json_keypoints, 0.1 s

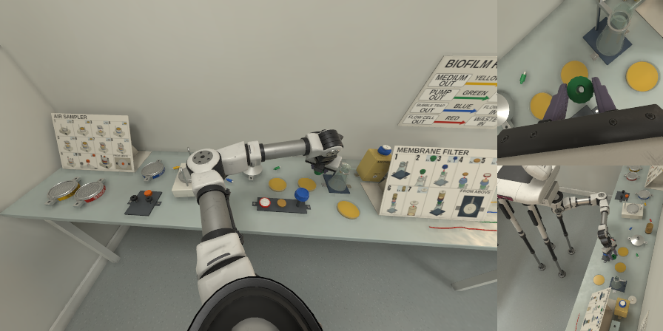R 781 -246 171, 45 -23 -87, -46 -89 0, 39. Base. Camera 253 7 647, 74 6 -67, 8 -100 0
{"arm": {"points": [727.3, -218.6, 274.6, 794.4, -219.6, 170.9, 767.4, -272.0, 170.7]}, "base": [0.0, 0.0, 0.000]}

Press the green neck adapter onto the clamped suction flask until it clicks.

{"arm": {"points": [734.0, -267.3, 284.8, 791.8, -290.3, 181.7, 781.2, -307.8, 181.7]}, "base": [-0.2, -0.1, 0.000]}
